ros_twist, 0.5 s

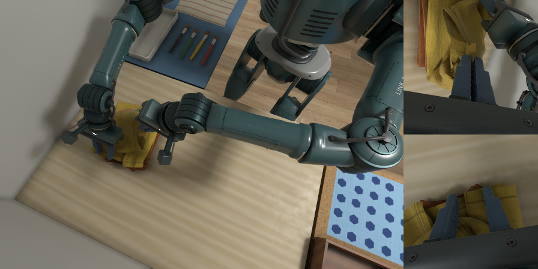R 692 -198 70, 42 10 -90, 33 -94 4, 32. L 564 -110 191, 28 -60 -75, 31 -68 66, 3. Base. Camera 631 146 684, -29 -25 -93, -68 74 1

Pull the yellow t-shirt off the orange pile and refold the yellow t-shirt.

right_twist: {linear: {x: 0.000, y: -0.001, z: -0.010}, angular: {x: 0.00, y: 0.00, z: 0.00}}
right_gripper: {position: 0.032}
left_twist: {linear: {x: 0.000, y: 0.000, z: 0.000}, angular: {x: 0.00, y: 0.00, z: 0.00}}
left_gripper: {position: 0.000}
cmd_vel: {linear: {x: 0.000, y: 0.000}, angular: {z: 0.000}}
